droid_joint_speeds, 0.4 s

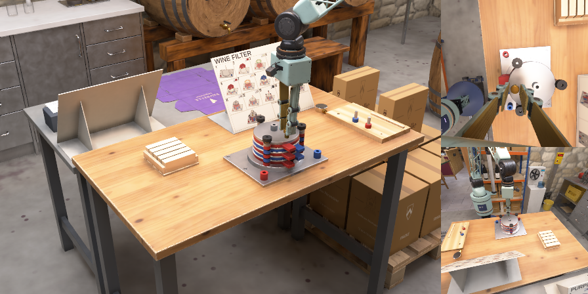R joints -26 28 102 0 49 129, 688 322 140, 0 0 -100, 98 -22 0, 32. Torso joints 40. Camera -432 1355 899, 72 -49 -48, -57 -82 -2

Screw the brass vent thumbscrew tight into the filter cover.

[0.00, 0.00, 0.00, 0.00, 0.00, -1.54, 0.82, 0.000]
